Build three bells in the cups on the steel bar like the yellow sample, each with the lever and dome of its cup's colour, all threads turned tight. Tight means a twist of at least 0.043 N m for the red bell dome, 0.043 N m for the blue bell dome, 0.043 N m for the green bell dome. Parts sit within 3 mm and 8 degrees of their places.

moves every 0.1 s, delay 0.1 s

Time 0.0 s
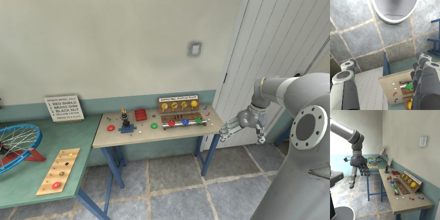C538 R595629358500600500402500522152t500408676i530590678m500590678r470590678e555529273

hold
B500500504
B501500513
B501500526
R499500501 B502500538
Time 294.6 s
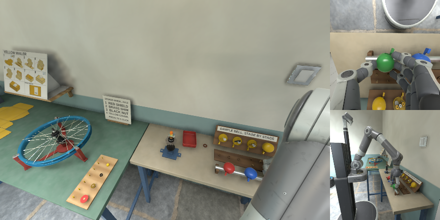C538 R635662324500600500406500534045t500466676i530527677m500534679r470525678e564535286

R499499500500532500500r500501500
R500499500500542500500
R500499500500549500500e490503513
R500498500500553500500
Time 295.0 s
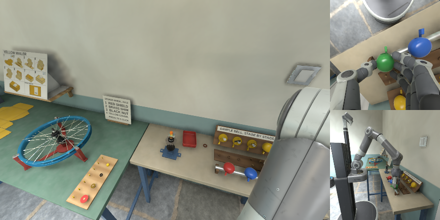C538 R634662324500600500437500577045t500466676i530527677m500534679r470526678e563536288

R499498500500555500500t500505499
R500498500500555500500
R500499500500556500500t500506499i500499500r500499500e486508519
R500500501500557500500m500491499
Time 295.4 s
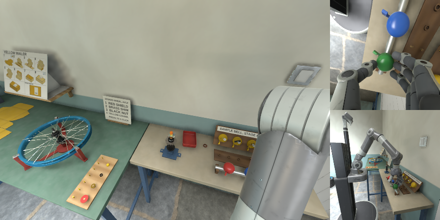C538 R634662324500600501526500597042t500467676i530526677m500533678r470526678e556539296

R500500501499558500500
R500499500499558500500t500505499e484515525
R500500500500557500500m500492498
R500500500500557500500m500492498r500499500e483520528
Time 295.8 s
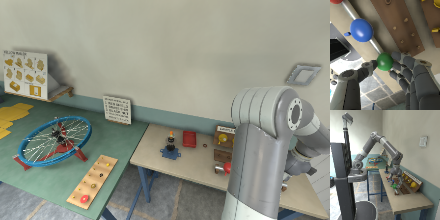C538 R634661324500600500586500551041t500467676i530526677m500532679r470525678e551543304

R500500499500558500500
R500500500500558500500
R500501499500557500500e485531531
R500501499500557500500t500504499i500499500r500499500
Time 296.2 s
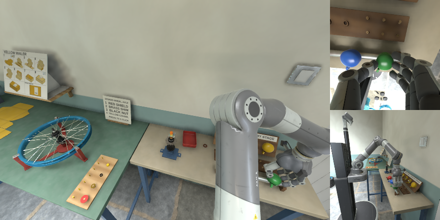C538 R635661324500600500590500456035t500469676i530526677m500528678r470525678e542556320

R500501499500554500500t500504499
R500501499500549500500
R500502499500539501500i500499500m500496499
R499502500500528501500e497522514
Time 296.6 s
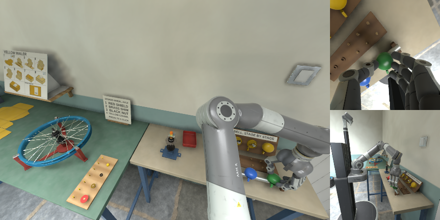C538 R635660324501600500543500410032t500471675i530525677m500527677r470524678e539566327

R500502499500516501500m500496499r500499500
hold
hold
R501499499499499500500
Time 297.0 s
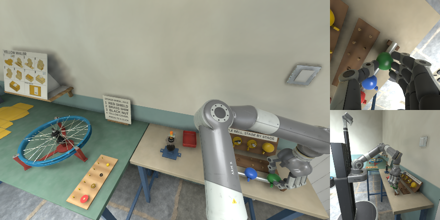C538 R635660324500600500524500403032t500471675i530524677m500527677r470523677e538572331

R503495498497500499500t500501500m500499500
R506493497495500499500t500499500i500501500m500501500r500501500
R509493496493500499500t500497500i500502500m500504500r500502500
R513496495493500499500i500505500r500506500
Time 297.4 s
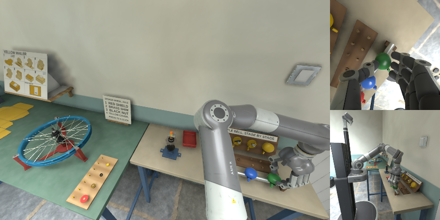C538 R637658323501600493523493403032t500471675i530525677m500527677r470524678e539574332

R514500493494499498500t500497501m500503501
R512502488i500503501r500505501
R509502484499500500500i500502501
R501503480
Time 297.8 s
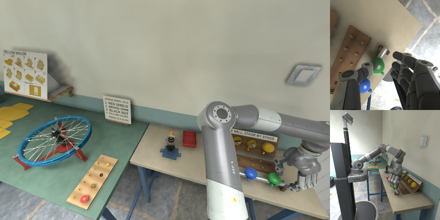C538 R643657318503599488523488404039t500467676i530530678m500530678r470529678e543575333

R491503480
R476503486
R467502494t500498500
R471502504t500497501
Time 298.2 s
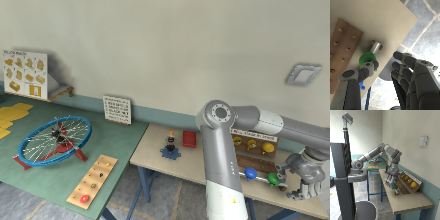C538 R636658312503599488523488403035t500471675i530530678m500530678r470530678e540573332

R482502514t500495501
R496502519
R507502520t500494501
R523502515t500494501
